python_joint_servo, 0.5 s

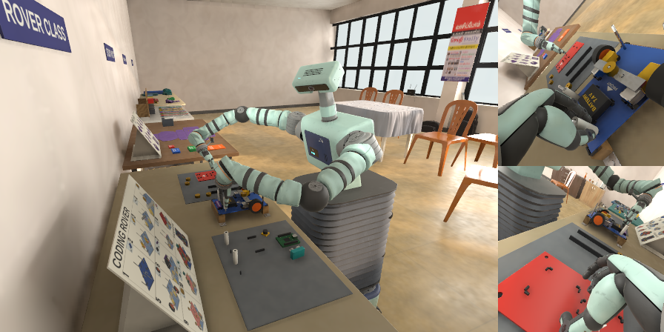R joints 101 70 -123 52 -49 106 43, 523 -411 36, -31 0 -95, -2 100 0, 39, tips 13 4 97, 13 74 97, 5 37 63. L joints 79 42 -48 80 121 -87 -17, 583 56 72, 0 0 -100, 0 100 0, 7, tips 13 -29 104, 20 -49 105, 5 -48 105. Torso joints 137. Base. Camera 793 930 560, -31 -88 -35, -94 34 -1
right.servo_j([1.764, 1.215, -2.151, 0.916, -0.858, 1.845, 0.743])
right.gripper.move(0.039)
right.move_thumb(0.013, 0.004, 0.097)
right.move_index(0.013, 0.074, 0.097)
right.move_middle(0.005, 0.037, 0.063)
left.servo_j([1.378, 0.728, -0.834, 1.403, 2.110, -1.521, -0.300])
left.gripper.move(0.007)
left.move_thumb(0.013, -0.029, 0.104)
left.move_index(0.020, -0.049, 0.105)
left.move_middle(0.005, -0.048, 0.105)
torso.move(0.137)
base.move(0.000, 0.000, 0.000)

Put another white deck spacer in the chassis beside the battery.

right.gripper.move(0.038)
right.move_middle(0.005, 0.036, 0.062)
left.servo_j([1.442, 0.756, -0.827, 1.412, 2.177, -1.574, -0.245])
left.gripper.move(0.028)
left.move_thumb(0.013, -0.021, 0.104)
left.move_index(0.020, -0.059, 0.105)
left.move_middle(0.005, -0.058, 0.105)
